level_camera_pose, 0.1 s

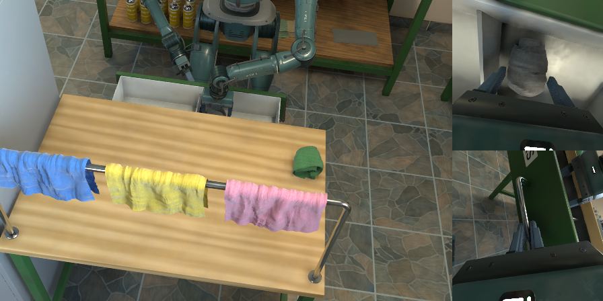R -19 1514 1483, 49 46 -74, -6 -83 -56, 12. L 68 1501 1331, 0 100 3, 99 1 -12, 86. Base. Camera 2210, 6 79 61, 100 -7 0
R495878621549546426494417444012 L517875583500600503599501488086 B500500500

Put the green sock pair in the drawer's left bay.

R495879622549547427494418443000 L517869583500600503599500488086
